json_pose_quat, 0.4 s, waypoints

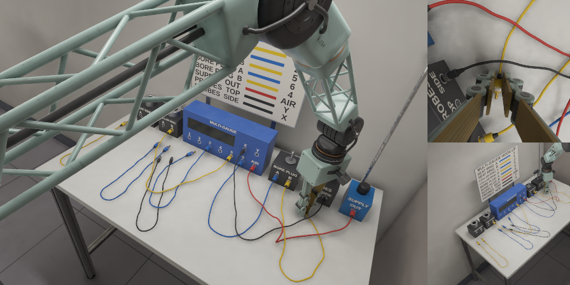R 898 -379 24, 0 0 -100, -84 54 0, 13. Base. Camera 193 -384 754, 70 37 -62, 52 -85 8
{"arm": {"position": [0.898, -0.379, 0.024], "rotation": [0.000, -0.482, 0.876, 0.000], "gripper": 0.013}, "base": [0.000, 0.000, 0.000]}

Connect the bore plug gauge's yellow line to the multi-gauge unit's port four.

{"arm": {"position": [0.899, -0.355, 0.112], "rotation": [-0.001, -0.393, 0.920, 0.002], "gripper": 0.000}}
